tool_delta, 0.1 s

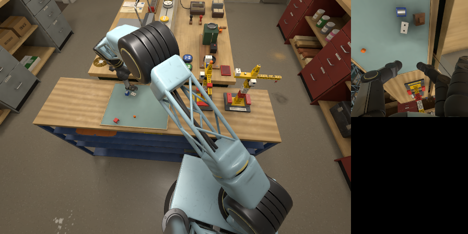R -245 727 652, 31 95 9, 29 -18 94, 37, tips 0 -31 176, 30 122 160, 0 29 178, -30 122 159. Base. Camera 1698, 0 87 49, 100 0 0

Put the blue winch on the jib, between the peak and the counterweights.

R560490514496503493499t500500500i500504496m500500500r500503497
